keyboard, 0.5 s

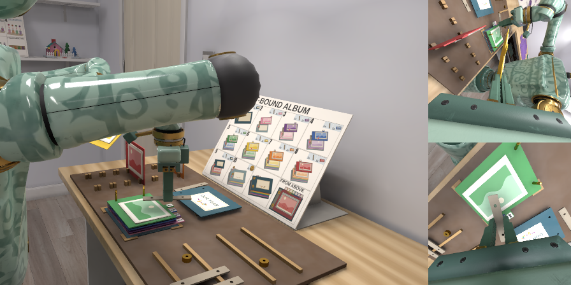R -90 328 770, 1 100 1, -16 0 99, 17. L -333 195 1044, 25 48 -84, -26 -80 -54, 1. Camera 401, 1 25 97, 100 -5 0

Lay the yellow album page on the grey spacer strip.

R> a61 r7 w17 q19 x16 L> d13 r7 w10 k12 q9 j14 x1
